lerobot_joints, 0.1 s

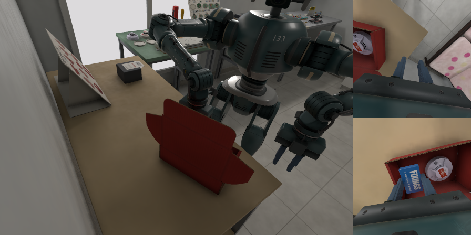R joints 99 21 -106 89 99 -78 66, 478 -63 118, -1 0 -100, 0 100 0, 44. L joints 108 56 -111 110 91 -76 54, 458 250 148, 13 -1 -99, 0 100 -1, 31. Torso joints 392. Base. Camera 958 153 620, -65 -39 -66, -57 82 8
{"right_j1.pos": 98.8, "right_j2.pos": 21.1, "right_j3.pos": -105.7, "right_j4.pos": 89.4, "right_j5.pos": 98.9, "right_j6.pos": -78.1, "right_j7.pos": 66.2, "right_grip.pos": 40, "left_j1.pos": 107.9, "left_j2.pos": 55.7, "left_j3.pos": -111.1, "left_j4.pos": 110.5, "left_j5.pos": 91.3, "left_j6.pos": -75.8, "left_j7.pos": 53.7, "left_grip.pos": 28, "t1.pos": 392.4, "forward.pos": 0.0, "left.pos": 0.0, "turn_left.pos": 0.0}

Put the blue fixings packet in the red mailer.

{"right_j1.pos": 95.5, "right_j2.pos": 20.6, "right_j3.pos": -107.0, "right_j4.pos": 88.9, "right_j5.pos": 96.0, "right_j6.pos": -75.5, "right_j7.pos": 66.7, "right_grip.pos": 38, "left_j1.pos": 107.9, "left_j2.pos": 55.6, "left_j3.pos": -111.1, "left_j4.pos": 110.4, "left_j5.pos": 91.3, "left_j6.pos": -75.8, "left_j7.pos": 53.7, "left_grip.pos": 28, "t1.pos": 392.4, "forward.pos": 0.0, "left.pos": 0.0, "turn_left.pos": 0.0}
